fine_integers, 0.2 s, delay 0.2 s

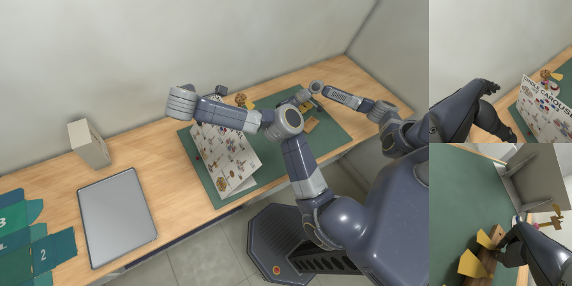R 552 -231 51, 34 0 -94, 0 100 0, 0, tips 15 37 125, 16 54 126, 6 44 74, -10 40 66, -21 39 60. L 601 289 418, 2 -23 -97, -93 35 -10, 96, tips 15 12 123, 21 -106 124, 4 -106 125, -13 -107 122, -28 -104 102. Base. Camera 198 537 981, 39 -33 -86, -60 -80 4
55163,-23137,5117,-19,27945,31,0,1492,3696,12503,1618,5403,12609,649,4376,7378,-987,4040,6600,-2135,3886,5979,60138,28934,41789,17009,-24870,3060,9600,1508,1204,12307,2108,-10569,12422,401,-10623,12529,-1252,-10688,12155,-2813,-10439,10221,0,0,0

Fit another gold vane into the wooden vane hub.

55184,-23226,5942,-21,27946,29,35,1614,4611,12103,1817,4212,12213,649,4376,7078,-987,4039,6300,-2036,3886,5679,60130,28920,41794,17010,-24870,3053,9600,1508,1204,12307,2108,-10569,12422,401,-10622,12529,-1252,-10688,12155,-2813,-10439,10221,0,4,0
